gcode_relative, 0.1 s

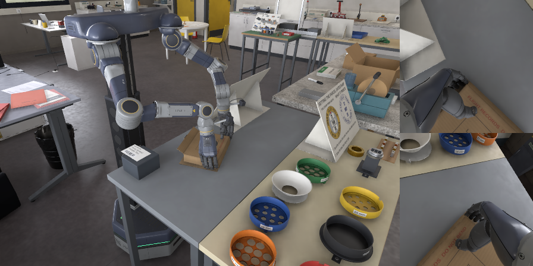R 530 -62 39, -5 44 -89, 48 -77 -41, 61, tips 16 9 125, 21 84 125, 4 86 125, -12 86 122, -28 88 110. L 479 120 40, 13 -57 -81, -2 -82 57, 62, tips 15 -8 125, 21 -85 125, 4 -86 125, -13 -86 122, -27 -85 110. Base. Camera 1012 -898 730, -48 72 -50, 83 56 1

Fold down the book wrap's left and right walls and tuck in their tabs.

T1 G91 G1 X0.0 Y0.0 Z0.0 A0.0 B0.0 C0.0 S58.4
T2 G91 G1 X0.0 Y0.0 Z0.0 A0.0 B0.0 C0.0 S62.2
